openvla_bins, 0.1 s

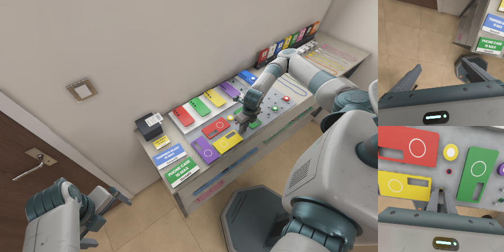R 300 23 991, 6 57 82, 82 -50 28, 15. L -244 300 558, 6 57 82, 58 -69 43, 128. Base. Camera 866, -6 -57 -82

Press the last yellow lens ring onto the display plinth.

120 116 131 128 128 128 13 128 128 128 128 128 128 255 128 128 128
